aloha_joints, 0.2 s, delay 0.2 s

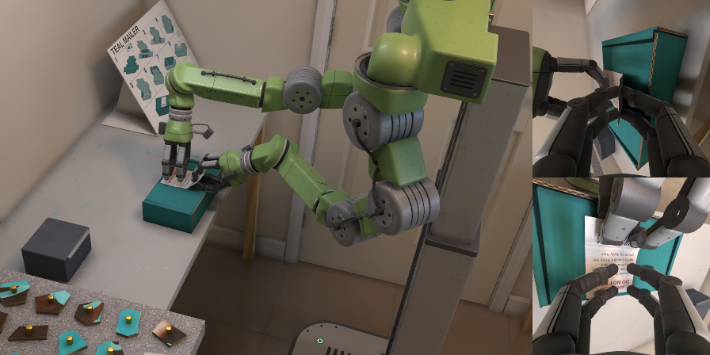R joints -11 21 48 25 59 -114 -51, 592 -5 82, -6 36 -93, -17 91 37, 11, tips 19 -11 145, 18 16 146, -18 16 146, -18 -13 145. L joints -42 -37 66 62 -28 -61 74, 525 -16 84, 84 0 -55, -55 0 -84, 0, tips 18 4 146, 18 -8 145, -18 -7 145, -18 4 145. Torso joints 729. Base. Camera 17 1251 1135, 20 -77 -61, -95 -31 7
[-0.735, -0.646, 1.148, 1.091, -0.496, -1.070, 1.289, 0.00, 0.018, 0.004, 0.146, 0.018, -0.008, 0.145, -0.018, -0.007, 0.145, -0.018, 0.004, 0.145, -0.190, 0.372, 0.832, 0.433, 1.032, -1.989, -0.887, 0.09, 0.019, -0.011, 0.145, 0.018, 0.016, 0.146, -0.018, 0.016, 0.146, -0.018, -0.013, 0.145, 0.729, 0.000, 0.000, 0.000]

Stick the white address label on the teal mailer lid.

[-0.727, -0.645, 1.162, 1.095, -0.480, -1.077, 1.269, 0.00, 0.018, 0.007, 0.145, 0.018, -0.010, 0.146, -0.018, -0.010, 0.146, -0.018, 0.007, 0.145, -0.191, 0.374, 0.805, 0.435, 1.022, -1.962, -0.907, 0.24, 0.017, -0.030, 0.150, 0.018, 0.016, 0.147, -0.018, 0.016, 0.146, -0.018, -0.026, 0.149, 0.728, 0.000, 0.000, 0.000]
